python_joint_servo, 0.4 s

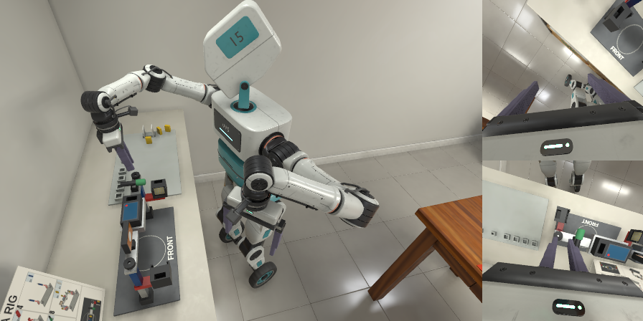R joints 119 8 -105 54 -55 102 58, 515 -63 345, -12 3 -99, 22 98 0, 26. L joints 167 79 -134 111 -66 115 -119, 316 416 348, 0 0 -100, 48 -88 0, 128. Torso joints 398. Base. Camera 572 711 989, -43 -61 -67, -84 55 4
right.servo_j([2.072, 0.141, -1.825, 0.951, -0.961, 1.787, 1.021])
right.gripper.move(0.026)
left.servo_j([2.922, 1.379, -2.346, 1.939, -1.154, 2.014, -2.082])
left.gripper.move(0.128)
torso.move(0.398)
base.move(0.000, 0.000, 0.000)

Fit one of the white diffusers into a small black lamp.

right.servo_j([2.083, 0.537, -1.831, 1.438, -1.063, 1.718, 0.828])
left.servo_j([2.922, 1.380, -2.347, 1.941, -1.156, 2.014, -2.081])
